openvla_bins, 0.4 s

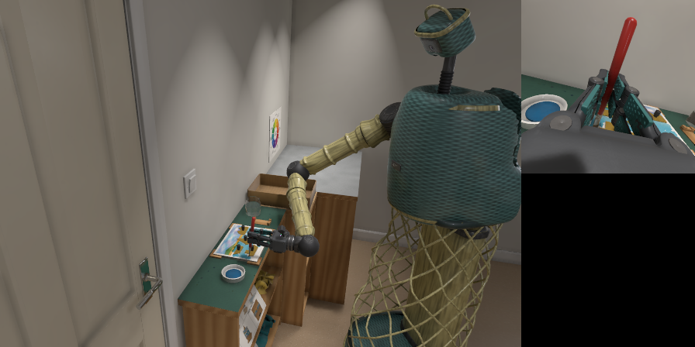R -33 257 1518, -96 -13 25, 28 -36 89, 12. Camera 944, 1 -92 -38

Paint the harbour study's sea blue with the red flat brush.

136 128 121 137 130 124 0
